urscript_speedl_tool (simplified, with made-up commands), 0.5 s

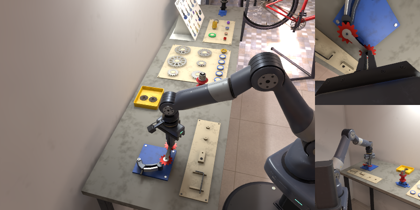R 18 854 699, 1 100 0, -74 0 68, 7. Base. Camera 929, -3 67 74, 100 4 0

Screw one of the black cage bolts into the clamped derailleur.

speedl(in_tool([0.000, -0.002, 0.001, -0.01, 0.01, 1.36]), a=5)
rq_move(204)
set_base([0.000, 0.000, 0.000])
